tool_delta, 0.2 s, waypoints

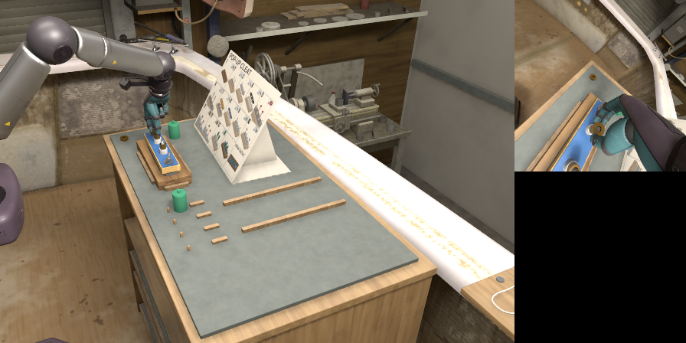R -311 672 1354, 8 98 -16, -46 18 87, 18, tips 15 29 125, 24 62 125, 6 63 125, -10 41 57, -22 40 52. Base. Camera 792, 0 52 85, 100 0 0

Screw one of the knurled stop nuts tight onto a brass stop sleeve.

R498499500499517599485t505530488i497487495m499486494r500502498l500501499 B500500500
